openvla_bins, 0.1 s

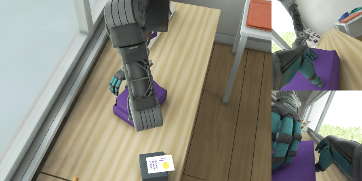R -72 6 1724, -17 91 38, -70 16 -70, 50, tips 12 14 124, 21 79 126, 4 79 125, -13 80 122. L 51 32 1688, 11 37 92, -4 93 -37, 85, tips 8 3 124, 21 -99 125, 6 -97 125, -9 -101 119. Base. Camera 1455, -2 -62 -78

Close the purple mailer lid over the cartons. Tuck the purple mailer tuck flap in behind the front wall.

123 124 129 128 128 128 128 129 128 128 128 128 128 128 128 128 128 128 128 128 127 129 124 128 128 224 129 128 128 128 128 128 127 127 128 128 128 128 128 128 128
